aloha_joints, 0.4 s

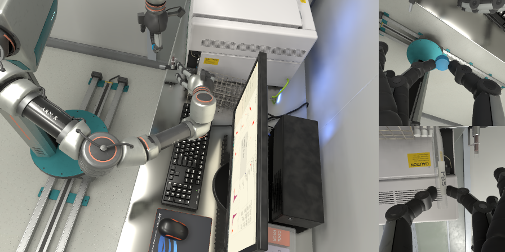R joints 69 34 -85 69 -32 52 0, 651 -37 984, 0 93 -38, -100 -1 -1, 8, tips 0 -14 144, 23 79 144, 0 11 146, -23 78 145. L joints 97 11 -81 85 -84 101 4, 486 -22 1087, -1 0 -100, 32 -95 -1, 17, tips 0 19 145, 23 -81 144, 0 -16 146, -23 -80 144. Torso joints 692. Base. Camera 542 -752 1811, 8 50 -86, 99 2 11
[1.687, 0.186, -1.421, 1.482, -1.459, 1.756, 0.070, 0.13, 0.000, 0.019, 0.145, 0.023, -0.081, 0.144, 0.000, -0.016, 0.146, -0.023, -0.080, 0.144, 1.201, 0.588, -1.490, 1.204, -0.562, 0.909, 0.005, 0.06, 0.000, -0.014, 0.144, 0.023, 0.079, 0.144, 0.000, 0.011, 0.146, -0.023, 0.078, 0.145, 0.692, 0.000, 0.000, 0.000]

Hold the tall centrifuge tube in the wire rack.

[1.683, 0.061, -1.451, 1.129, -1.518, 1.735, -0.293, 0.02, 0.000, 0.010, 0.142, 0.023, -0.078, 0.144, 0.000, -0.004, 0.142, -0.023, -0.079, 0.145, 1.190, 0.649, -1.480, 1.228, -0.551, 1.041, -0.055, 0.00, 0.000, 0.011, 0.131, 0.023, 0.079, 0.144, 0.000, -0.027, 0.121, -0.023, 0.079, 0.145, 0.692, 0.000, 0.000, 0.000]
